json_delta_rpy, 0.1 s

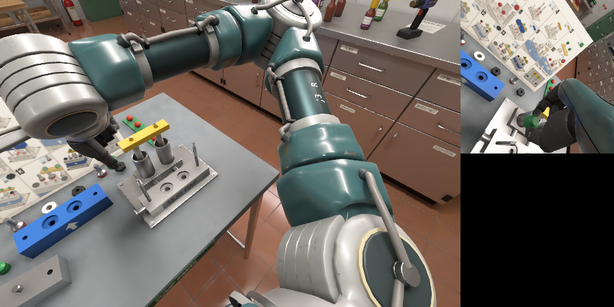R 448 -88 1042, -1 -15 -99, 100 -1 -1, 9, tips 15 29 124, 15 62 125, 7 45 65, -10 42 58, -22 41 52. Base. Head -47 49. Camera 106 -60 1346, 45 -48 -75, -73 -69 0

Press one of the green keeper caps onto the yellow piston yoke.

{"arm": {"position": {"x": 9.5, "y": -20.4, "z": 1.1}, "grip": 0.00}}
